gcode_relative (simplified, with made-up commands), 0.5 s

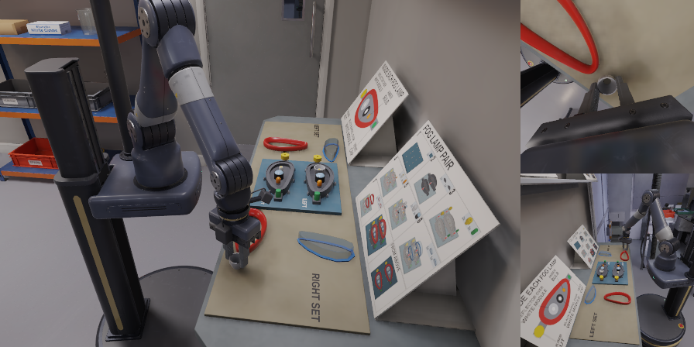R 290 -354 35, 0 0 -100, 75 -67 0, 33. Base. Camera 307 -953 625, 6 85 -52, 100 -7 -1

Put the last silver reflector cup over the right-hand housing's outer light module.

G91 G1 X16.4 Y40.6 Z54.7 A0.0 B0.0 C0.0 S24.8
